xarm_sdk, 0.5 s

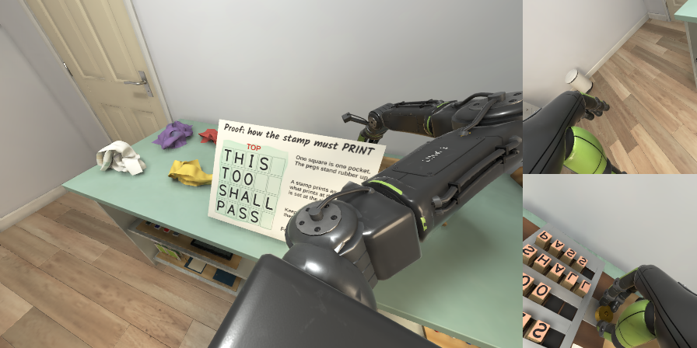R 13 -820 56, -1 1 -100, 5 -100 -1, 16, tips 15 31 124, 24 61 126, 6 62 125, -9 40 63, -21 39 57. L 523 267 225, 0 0 -100, -100 0 0, 96, tips 15 12 123, 21 -106 124, 4 -106 125, -13 -107 122, -28 -104 102. Base. Head -60 40. Camera 61 -75 466, 38 -66 -65, -87 -50 0
right.set_servo_cartesian([12.9, -820.1, 56.2, -179.6, 0.5, 2.6])
right.set_gripper_position(139)
right.move_thumb(14.6, 30.9, 124.2)
right.move_index(24.2, 61.4, 126.2)
right.move_middle(6.2, 61.7, 124.9)
right.move_ring(-9.5, 40.2, 62.9)
right.move_little(-21.0, 39.0, 56.5)
left.set_servo_cartesian([523.4, 267.4, 225.5, 180.0, 0.0, -90.0])
left.set_gripper_position(850)
left.move_thumb(15.1, 12.0, 123.1)
left.move_index(21.1, -105.7, 124.2)
left.move_middle(4.0, -106.2, 125.3)
left.move_ring(-12.5, -106.9, 121.5)
left.move_little(-28.1, -104.4, 102.2)
base.move(0.0, 0.0, 0.0)
head.move(-60.3, 40.2)

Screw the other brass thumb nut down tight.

right.set_servo_cartesian([13.7, -820.6, 57.7, -179.8, 0.5, -44.8])
right.set_gripper_position(6)
right.move_thumb(16.0, 47.8, 118.9)
right.move_index(21.6, 49.7, 122.6)
right.move_middle(6.0, 54.5, 122.0)
right.move_ring(-10.4, 40.2, 57.5)
right.move_little(-20.6, 39.7, 52.4)
left.set_servo_cartesian([523.7, 267.1, 225.4, 180.0, 0.0, -90.0])
base.move(-0.2, -0.1, 0.0)
head.move(-60.1, 40.1)
